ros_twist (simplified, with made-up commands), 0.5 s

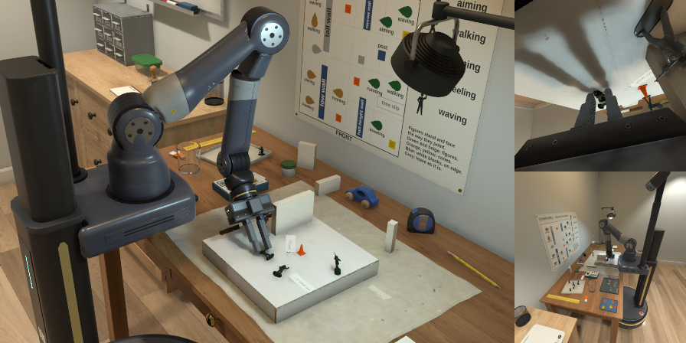R 269 -216 65, -9 -68 -73, 99 -12 0, 19. Base. Camera -451 -1126 861, 54 71 -45, 80 -60 2

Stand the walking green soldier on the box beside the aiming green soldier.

twist: {linear: {x: 0.002, y: -0.001, z: 0.068}, angular: {x: 0.00, y: 0.00, z: 0.00}}
gripper: {position: 0.018}
cmd_vel: {linear: {x: 0.000, y: 0.000}, angular: {z: 0.000}}
